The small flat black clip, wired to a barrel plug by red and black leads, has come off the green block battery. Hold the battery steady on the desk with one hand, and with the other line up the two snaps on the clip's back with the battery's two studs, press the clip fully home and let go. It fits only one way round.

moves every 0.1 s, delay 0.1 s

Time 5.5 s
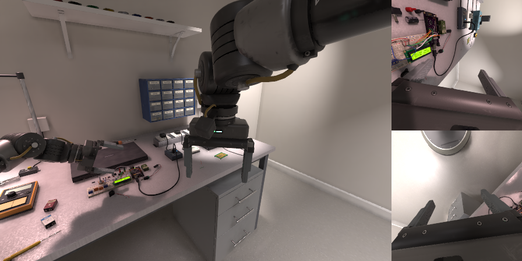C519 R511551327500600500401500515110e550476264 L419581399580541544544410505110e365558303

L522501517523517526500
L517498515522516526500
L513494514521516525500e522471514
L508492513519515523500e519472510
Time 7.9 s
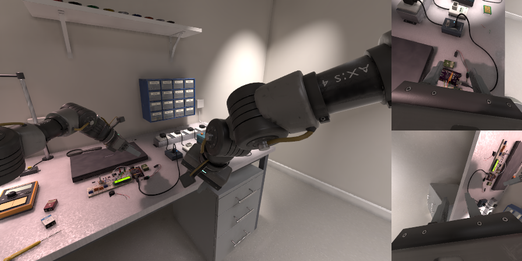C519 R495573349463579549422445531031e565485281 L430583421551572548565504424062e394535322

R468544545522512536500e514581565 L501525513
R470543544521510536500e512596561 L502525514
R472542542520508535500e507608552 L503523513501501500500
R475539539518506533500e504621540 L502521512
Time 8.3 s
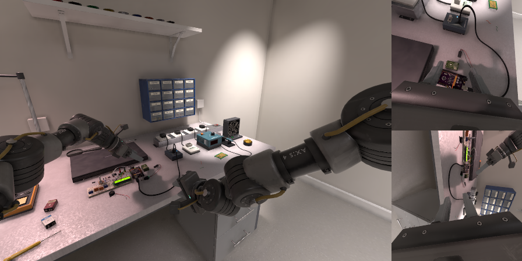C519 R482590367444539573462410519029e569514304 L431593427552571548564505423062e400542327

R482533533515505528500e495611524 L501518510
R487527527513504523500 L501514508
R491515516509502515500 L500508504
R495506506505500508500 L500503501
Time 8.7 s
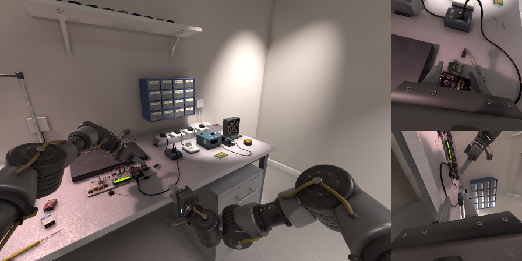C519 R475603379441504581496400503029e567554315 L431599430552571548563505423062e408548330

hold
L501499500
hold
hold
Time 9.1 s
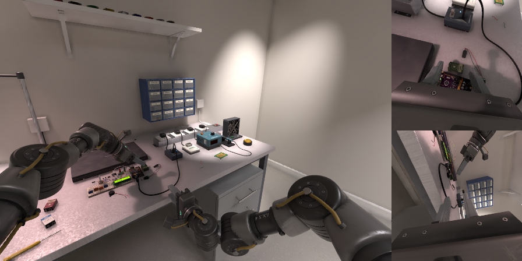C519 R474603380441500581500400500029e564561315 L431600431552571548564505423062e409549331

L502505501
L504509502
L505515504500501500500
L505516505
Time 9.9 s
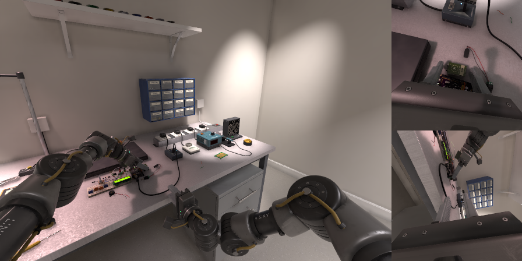C519 R474603380441500581500400500029e564561315 L434608433553571547563505422062e416557333

hold
hold
hold
L500500500500500500479
hold
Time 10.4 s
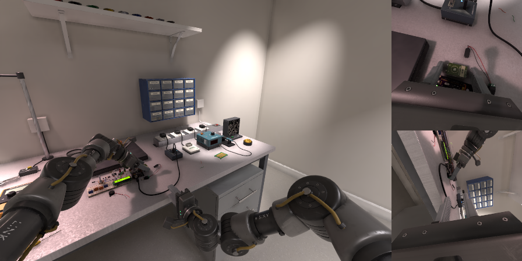C519 R474603380441500581500400500029e564561315 L435610434552571547563505422062e418559333

hold
hold
hold
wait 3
L502490499
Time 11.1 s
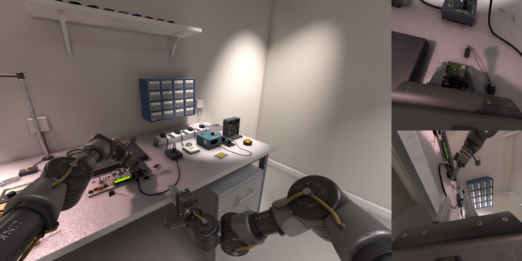C519 R474603380441500581500400500029e564561315 L435610434552571547563505422047e418559333

L505482497500498499500
L509480493500494499500
L513486488500489500500
L515488485500487500500
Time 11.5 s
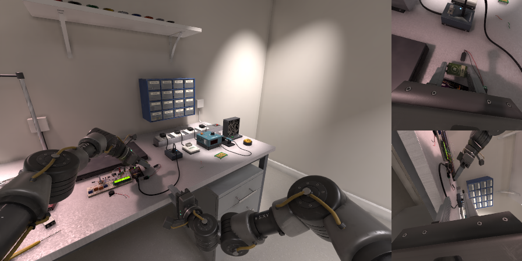C519 R474603380441500581500400500029e564561315 L437605432550571550567505426047e413553332

L515489484500485500500e462501486
L520492480499480500500e469505487
L526496475499473499500
L528500471499468499500
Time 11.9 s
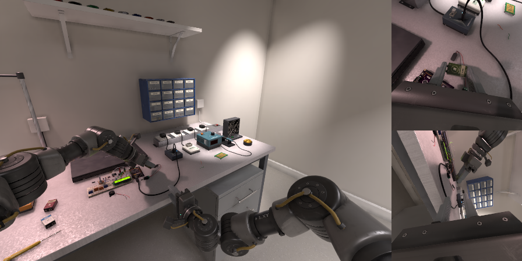C519 R474603380441500581500400500029e564561315 L444602425536571560583504445047e397552326

L528503470500465500500
L527506471500466500500
L525508474500468500500
L520510478500473501500
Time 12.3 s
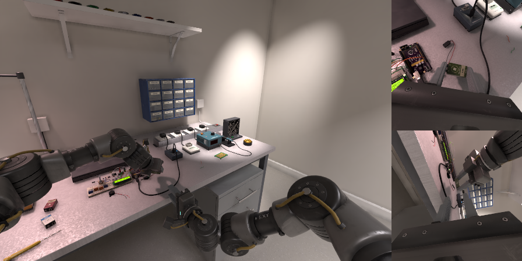C519 R474603380441500581500400500029e564561315 L454603414507570571599503487047e398553327

L515514483499479501500e542495513
L509516489499487501500
L504517495500493501510
L501512499
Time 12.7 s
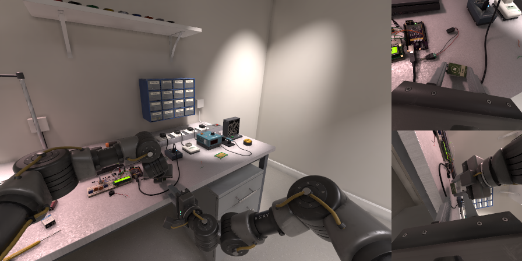C519 R474603380441500581500400500029e564561315 L459607408490571570599503511047e413552332

hold
hold
L500500499499500500500
L500502499492501498500e503490500
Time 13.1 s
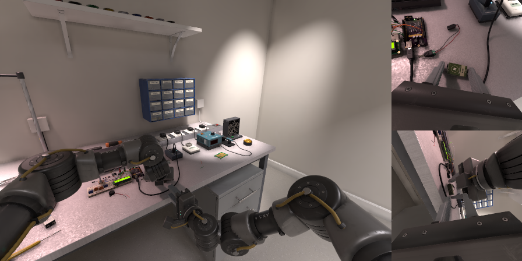C519 R474603380441500581500400500029e564561315 L460610408488570570599504513057e414553332

L500503500484501496500e509481500
L500502500479501495500e516478501
L501502499480501495484e519480501
L501501499487501497500
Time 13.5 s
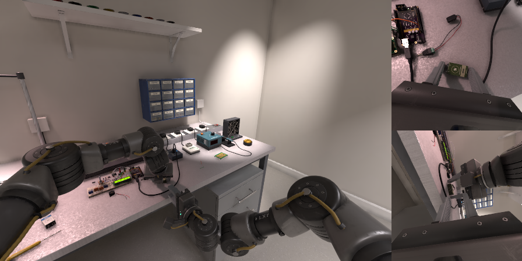C519 R474603380441500581500400500029e564561315 L460611408493584554599501512057e418548333

L500500499494501498500
hold
hold
hold
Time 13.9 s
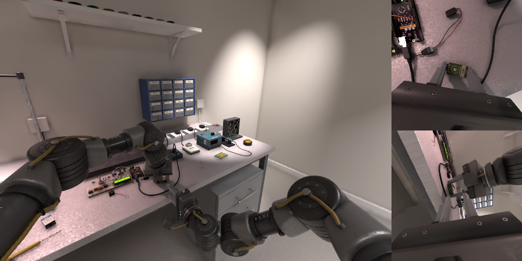C519 R474603380441500581500400500029e564561315 L460611407495588547599500511047e421545333

L500493500500494500500e509490500
R499500500 L499486498500489500500e514482499
R497500504 L500481495500483500500e522478499
R494499508 L500484491500479501500e526477497
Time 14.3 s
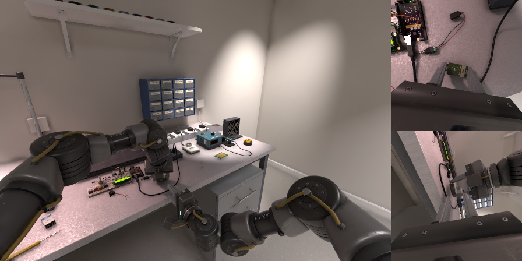C519 R474603380441500581500400500029e564561315 L460608407491588546598499520047e423542333

R489500514 L500489488500476501500e531480498
R487500519 L500494487500476501500e530484497
R485500522 L503496484500480500500e524487497
R485499521 L506498482500485500500e517488496
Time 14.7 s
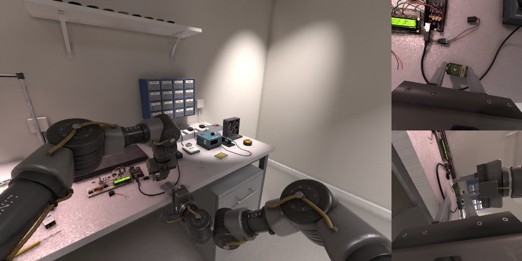C519 R470603387441500581500400500029e561563315 L460605402477588541587500549047e434534332

R486500518 L507498483500491500500e511490497
R488499515 L505499487499495500500e507493498
R491500512 L503499493e503496499
R494500508 Le501498499
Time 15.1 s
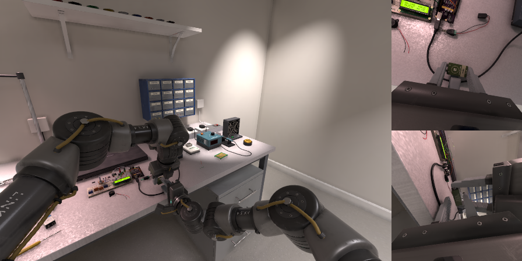C519 R464603394441500581501400500029e554566315 L462604397472588538581500559047e439530331

R497500504
hold
hold
hold
hold
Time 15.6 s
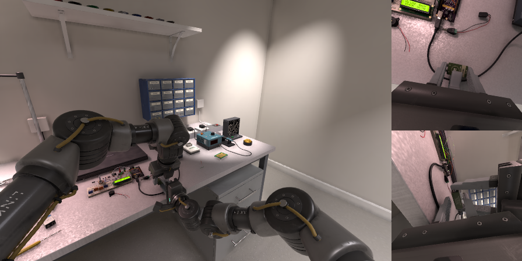C519 R463603395441500581500400500029e552567314 L462604396472588538581500559047e439529330

R500499500500500500471
hold
hold
hold
hold
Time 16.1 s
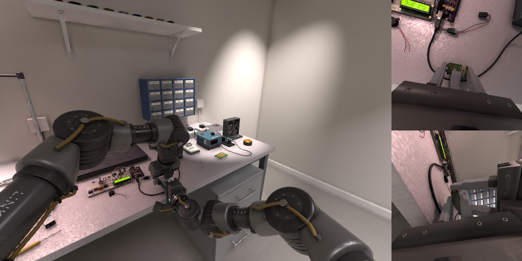C519 R463603395441500581500400500016e552567314 L462604396472589538581500559047e439529330

hold
hold
hold
L500500500500500500513
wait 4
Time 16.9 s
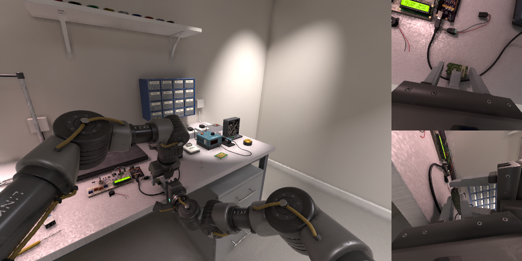C519 R463603395441500581500400500016e552567314 L462604396472589537581500559060e439529330

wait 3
R500500500 L498496503
L493489510e504491497
R500500500498500503500 L488484520501505501468e500489496
R500500500494500508500 L485482529502514501500e490489496
R500500500488500516500 L487486533503523501500
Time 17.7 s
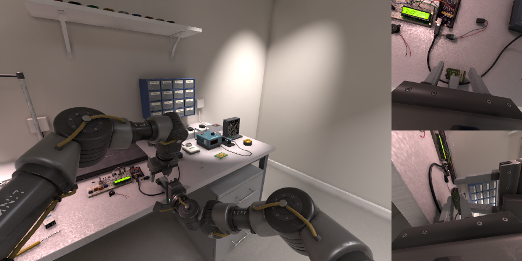C519 R463603395441500581501400501016e552568314 L460601400473588538582500558060e440527330

R500500500483500524500 L490492533504529501500
R501500500479500529500 L493496532505532501500
R501500500478500530500 L494498531505534501500
R500500500478500531500 L491500531505534499500
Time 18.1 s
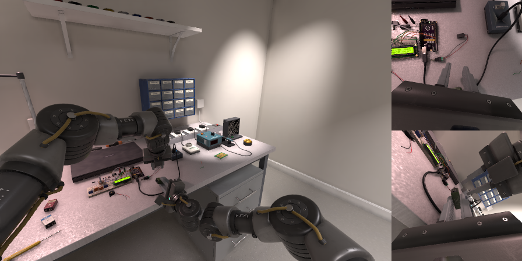C519 R463603395441500581525405518016e555573314 L456597411485586548595500531028e431526329

R500500499478500531500 L485505531505534498500e464518501
R500501499478500530500 L481509531505533496500e468526503
R500502500478500530500 L479511532504533495500e481533505
R500503500478500530500 L482514527504528495500e496536508
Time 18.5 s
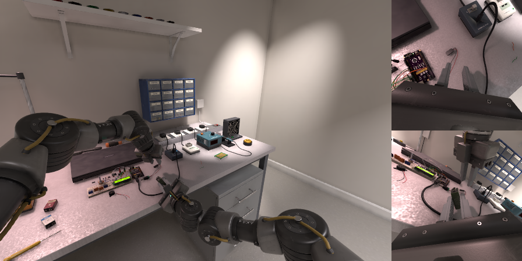C519 R463604395441500581563438546016e558582312 L450599425513583554598498480028e419532330

R500504500478500531500 L488519520503520497500
R500504500480500528500 L495518511502511498500
R500505499484500523500 L499509505
R501504499489500515500 L500502501
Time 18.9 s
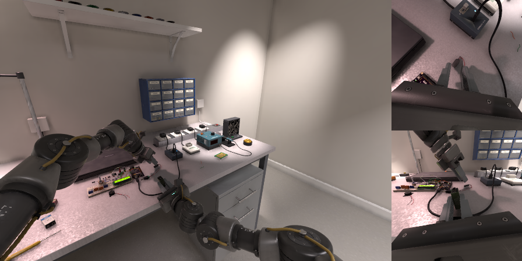C519 R463605395441500581580484558016e559591309 L445605433532580551588495453028e420545333

R500504499
R500503500499500502500
R500502500
hold
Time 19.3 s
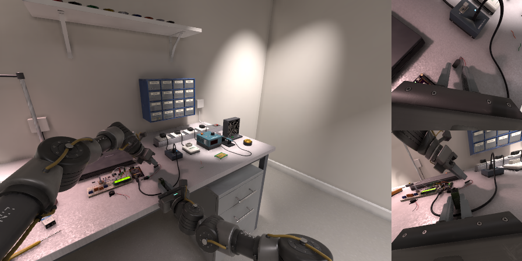C519 R463607395441500581581500559016e558595308 L445605434533580551588495452028e420545333

hold
R500501500 L501502502
L502505503
L504508505
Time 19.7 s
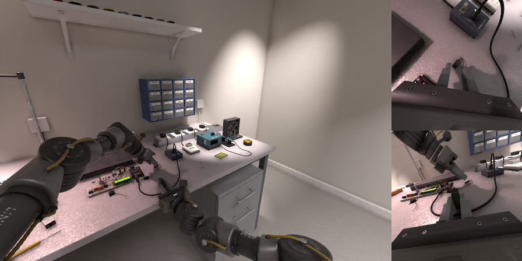C519 R463607395441500581581500559016e558595308 L445606434533580551588495452028e421546333

L504509506
L504509506
L503508506
L502506505
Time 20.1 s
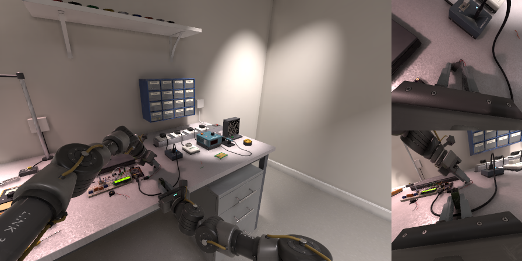C519 R463607395441500581581500559016e558595308 L447610436533580551588495452028e426551334

L503504503
L503502501
L504501499
hold
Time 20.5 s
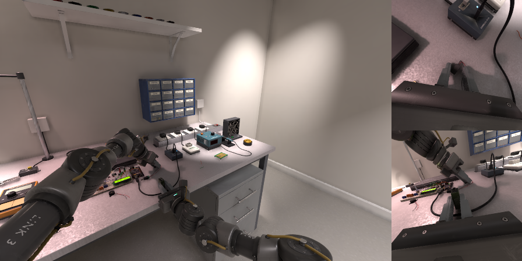C519 R463607395441500581581500559016e558595308 L448611437532580551588495452028e430554335

L501500499
hold
L500500500500500500472
hold
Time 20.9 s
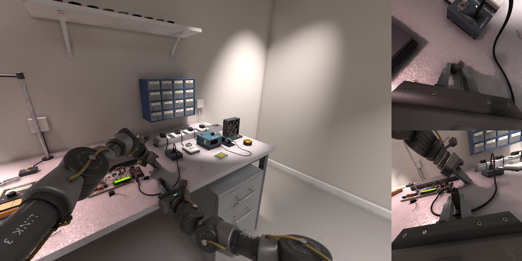C519 R463607395441500581581500559016e558595308 L448611437532580551588495452028e429553335

hold
hold
hold
hold
L501493496
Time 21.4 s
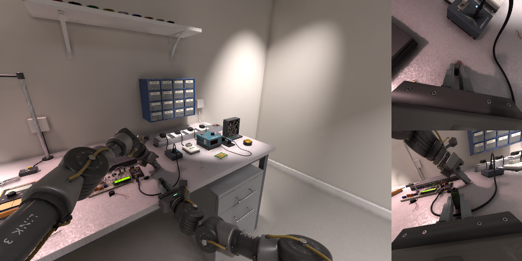C519 R463607395441500581581500559016e558595308 L448611437532580551588495452013e429553335

L503486491499499500500
L508480485498492501500
L513481480497485503500
L516483478496479504500
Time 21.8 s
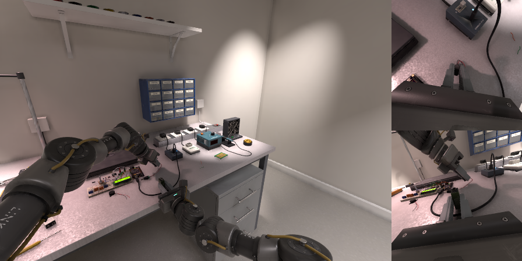C519 R463607395441500581581500559016e558595308 L450607434530580551589495456013e424546334

L516487478495476505500
L517490479494474505500
L517491479494473505500
L515492478494473503500
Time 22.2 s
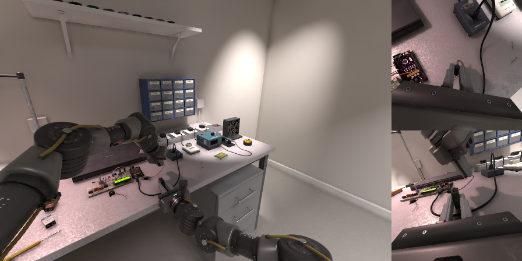C519 R463607395441499581581500559016e558595308 L457600425506585552599499490013e426536332

L512494477495472502500
L509497476495472500500
L508498475495473499500
L508499475495473499500
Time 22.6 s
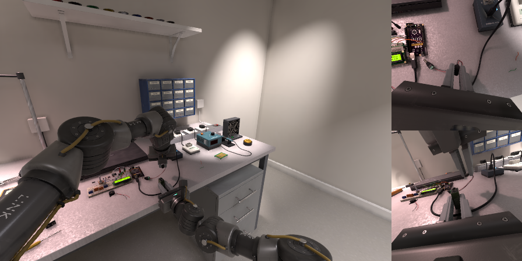C519 R463607395441499581581500559016e558595308 L461598416487588546596501526013e439533332

L508499475495473499500e537498494
L510499475496477499500e530494493
L510498477498484499500e518490495
L510500481498491500500e507493495
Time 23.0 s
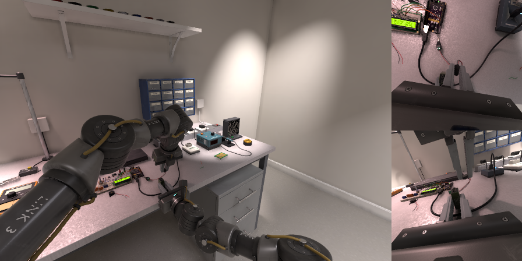C519 R463607395441499581581500559016e558595308 L464597406475590535583501556013e451532330

L508501486e501493497
L505501492
hold
hold
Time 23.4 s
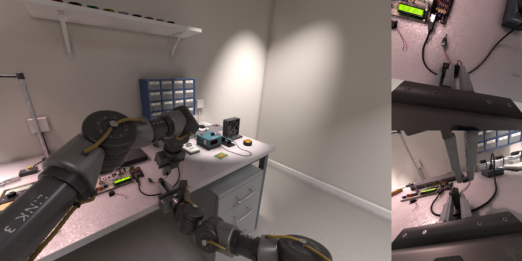C519 R463607395441499581581500559016e558595308 L467598401473591532580502560013e453529329

hold
L498501498497500499500
L494501495494500499500
L491502492491499499500e507500498
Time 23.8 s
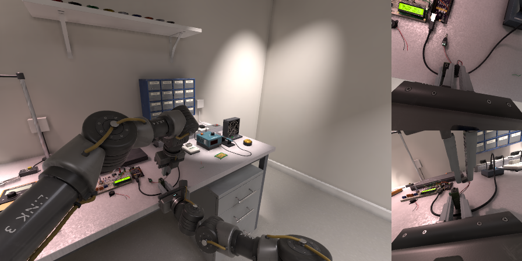C519 R463607395441499581581500559016e558595308 L467598401474592530580503560013e453529329

L490502490489499499500e511501497
L491502492490499499500e511503497
L494503494493500499500
L496504497496500499500
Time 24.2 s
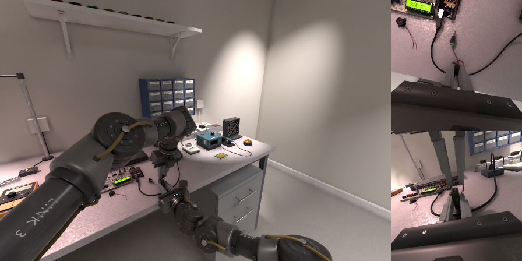C519 R463607395441499581581500559016e558595308 L463599397475595518579510560013e457530328

L498504499
L499503500
hold
hold
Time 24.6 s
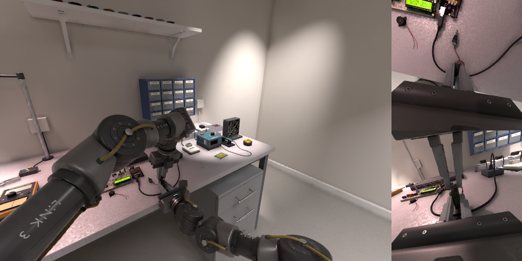C519 R463607395441500581581500559016e558595308 L462600397476596515579511560013e457531328

hold
L500501500
L500502500
L500503500
hold
L499503500
hold
L498502500
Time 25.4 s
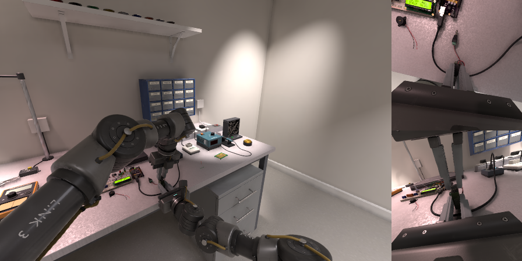C519 R463607395441500581581500559016e558595308 L462600397476596516579510560013e457531329

hold
L498502501
L498502501
L498501501
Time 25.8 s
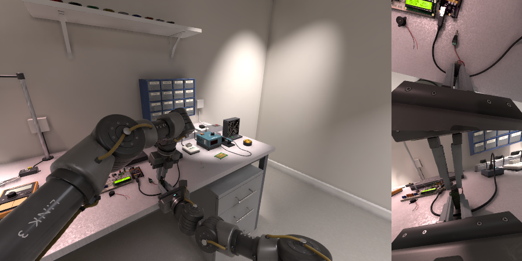C519 R463607395441500581581500559016e558595308 L462600397476596515579510560013e456531329

L498501500
L498501500
L497501499
hold
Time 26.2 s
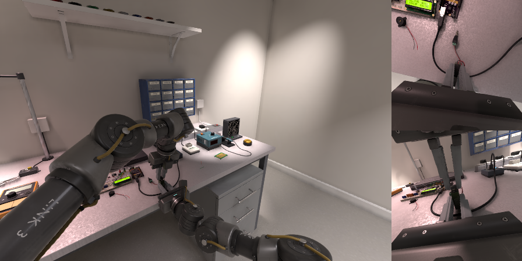C519 R463607395441500580580500559016e558595308 L461600397476596515579510560013e456531329

L498501501
L498501502
L499501503
hold
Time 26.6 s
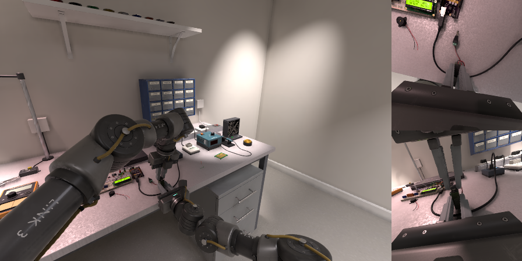C519 R463607395441500580580500559016e558595308 L461600397476596515579510560013e456531329

L498501502
L498501501
hold
hold
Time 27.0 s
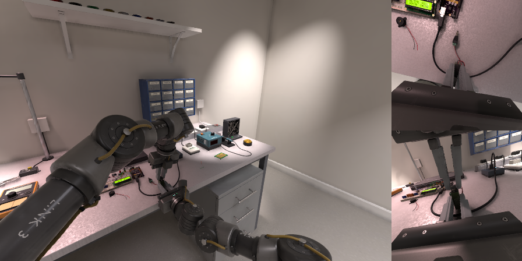C519 R463607395441500580580500559016e558595308 L461600397476596515579510560013e456531329

L499502501502500503500
L499503501503500505500
L499503501504500507500
L500504501505500507500e502494497
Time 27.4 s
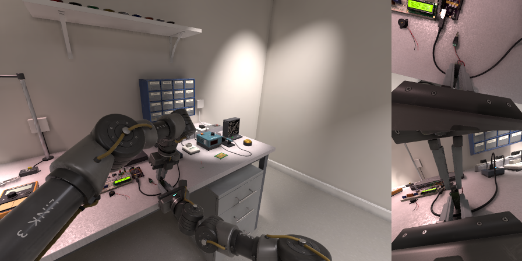C519 R463607396441500580580500559016e558595308 L461601397472594518579512560013e456531329

L500504501505500508500
L500505501505501507500
L500506501503500506500
L500506501502500504500
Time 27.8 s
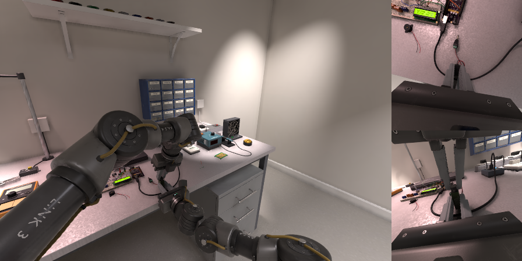C518 R463607396441500581581500559016e558595308 L461600397463590524578516561013e458529328

R501501500 L500506501501500502500
hold
hold
L499505501498500498500
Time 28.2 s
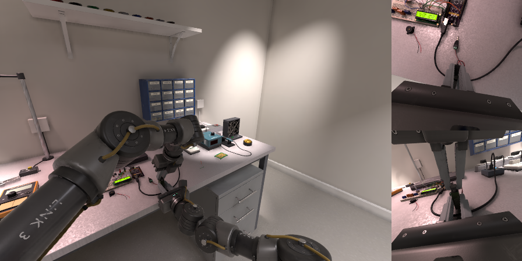C518 R463607396441500581581500559016e558595308 L462600397460588525577517561013e459529327

L500504501496500497500
L500503500495500496500
L501502500496500497500
hold
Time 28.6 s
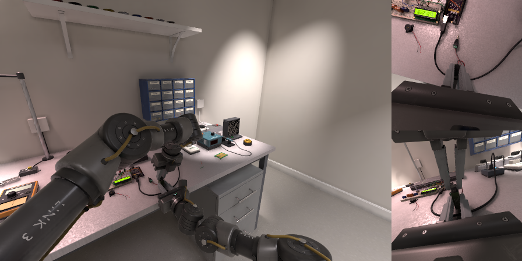C519 R463607395441500581581500559016e558595308 L462600397463590522578517561013e460530327

L501502499
L501502499499500500500
hold
hold
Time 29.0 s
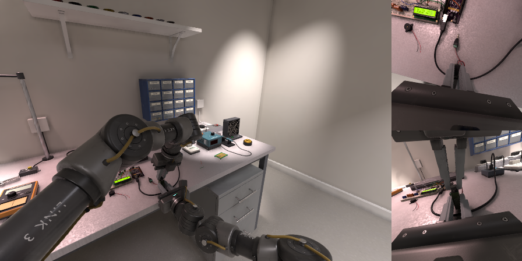C519 R463607395441499581581500559016e558595308 L462600397464591520578517560013e461530327

hold
L500502500498503498500
L500502500498505497500
L500502500500505500500
L500502501502502503500
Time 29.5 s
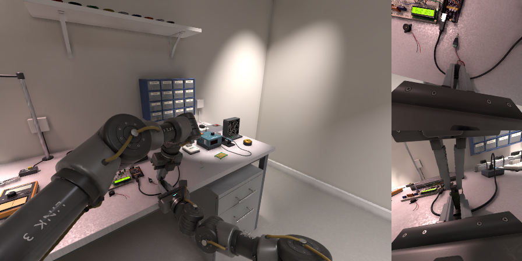C519 R463607395441499581581500559016e558595308 L462600397466592519579517558013e459530328

L500502500503501505500
L500503500503500505500
L500503500503500504500
L500503500501500502500
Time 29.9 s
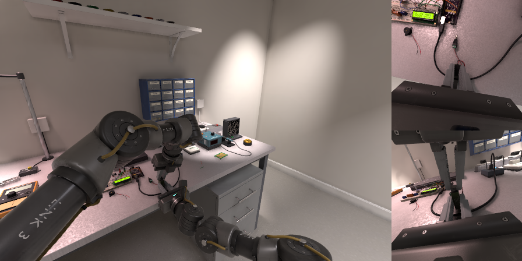C519 R463607395441499581581500559016e558595308 L462600397462589524580519557013e459529327

hold
hold
L499504500502500497500
L499504500504500494500
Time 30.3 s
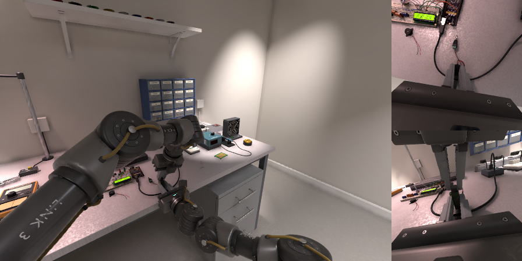C519 R463607395441500581581500559016e558595308 L462600397460588525580519557012e459529327

L498505500505500492500
L498505500505499492500
L499505500504499494500
L499506500503499496500
